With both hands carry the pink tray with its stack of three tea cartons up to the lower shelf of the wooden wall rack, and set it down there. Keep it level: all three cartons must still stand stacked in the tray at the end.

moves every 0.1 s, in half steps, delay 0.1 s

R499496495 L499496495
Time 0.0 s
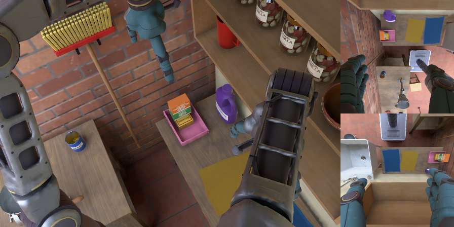C559 R550730339500600501457500590202t500381732i537616735m500616735r463616735e505619239 L465725443500600500545500411202t500620732i537383734m500383734r463383734e400611355

Li500497499r500497499
Li500483493r500483493
Li500472487r500472487
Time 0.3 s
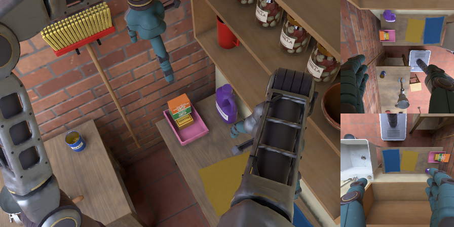C559 R550730339500600500457500590202t500381732i537616735m500616735r463616735e505619239 L465725443500600499545500411202t500620732i537381734m500383734r463381734e400611355

Li500464478r500464478
Li500474482r500474482
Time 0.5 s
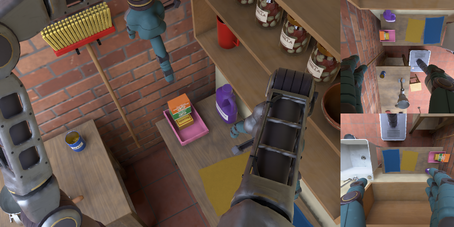C559 R550730339500600500457500590202t500381732i537616735m500616735r463616735e505619239 L465725443500600499545500411202t500620732i537360725m500383734r463360725e400611355

Li500481485r500481485
hold
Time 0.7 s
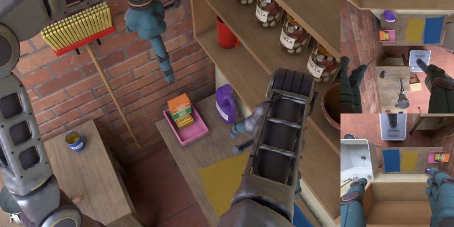C559 R550730339500600500457500590202t500381732i537616735m500616735r463616735e505619239 L465725443500600500545500411202t500619732i537343712m500383734r463343712e400611355

hold
R498498499501500498500 L497498498t500499500m500501500
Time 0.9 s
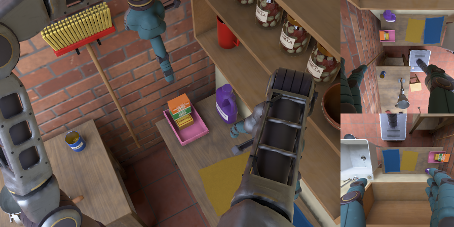C559 R550730339500600500457500590202t500381732i537616735m500616735r463616735e505619239 L465725443500600499545500411202t500620732i537337707m500383734r463337707e400611355

R492506509501498491500t500506500i500494500m500494500r500494500 L492512505504502498500t500494500m500506500
R486514520502498480500t500511500i500489500m500489500r500489500 L488528512506506494500t500489500m500512500
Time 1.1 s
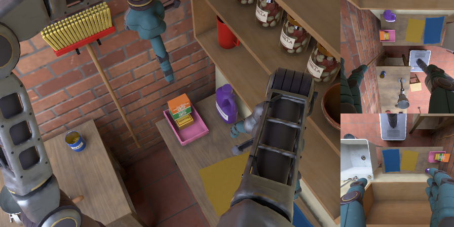C559 R550730340501600501457500590202t500381732i537616735m500616735r463616735e504619239 L465725443500600500545500411202t500619732i537336706m500384735r463336706e400611355

R477520531502496469500t500511500i500489500m500489500r500489500 L481544517509510493500t500489500m500512500
R472524539504492463500t500509499i500489499m500489499r500489499 L474552520512510491500t500491500m500511500
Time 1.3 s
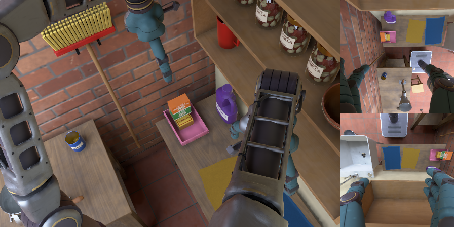C559 R550733342508600501456503590189t500389733i537607735m500607735r463607735e503618240 L464729445502600502542501409189t500611732i537336706m500393735r463336706e399611355

R470528543506490459500t500507499i500489499m500489499r500489499 L473558519513510489500t500493500m500511500
R473534546508488458500t500506500i500489500m500489500r500489500 L471560518516510489500t500494500m500511500
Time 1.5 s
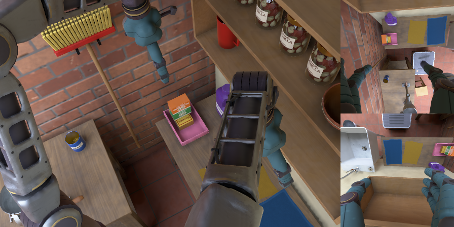C559 R548736347521598502454508589177t500395732i537600735m500600735r463600735e498616243 L461735448505600505539503408177t500606733i537336706m500400735r463336706e398611355

R472540551510488459500t500507500i500488500m500488500r500488500 L471564518519510488500t500494499m500511499
R471546557513486461500t500508500i500487500m500487500r500487500 L470568519522508487500t500493499m500511500
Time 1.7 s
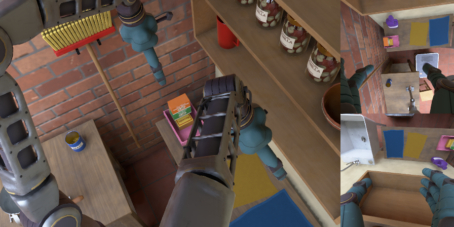C559 R545739352534594505453513587166t500398732i537593735m500593735r463593735e492614246 L459742450509599510535506407166t500602733i537336706m500408735r463336706e396611355

R467552564516484465500t500509500i500488500m500488500r500488500 L471572522523508485500t500492499m500512500
R465554567517482471500t500509499i500488500m500488500r500488500 L471576522524508486500t500491500m500513500
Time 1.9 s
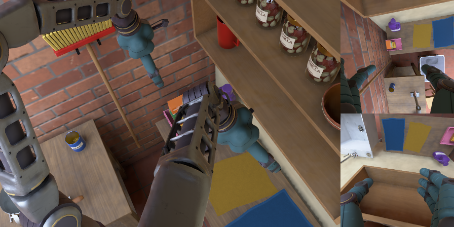C559 R544744359545589510451516586152t500403732i537584734m500584734r463584734e487614252 L456749453514598516532511406155t500597732i537336706m500415734r463336706e394611354

R464558572516484477500t500509499i500488500m500488500r500488500 L470576519525508489500t500491500m500512500
R466560573517486480500t500510500i500488500m500488500r500488500 L474574517525506489500t500491500m500512500
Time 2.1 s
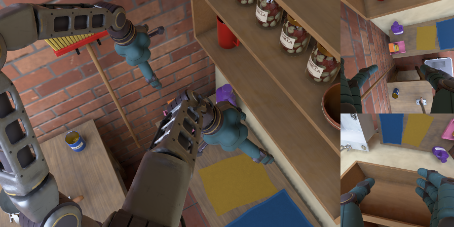C559 R541750366553583517448516584140t500409732i537577734m500577734r463577734e482615258 L454757456519595523530517406141t500592732i537336706m500423734r463336706e393611354

R465560575518488485500t500511500i500488500m500488500r500488500 L476570516524506491500t500491500m500512500
R465560575519488488500t500512500i500488500m500488500r500488500 L476570514526506492500t500490500m500512500
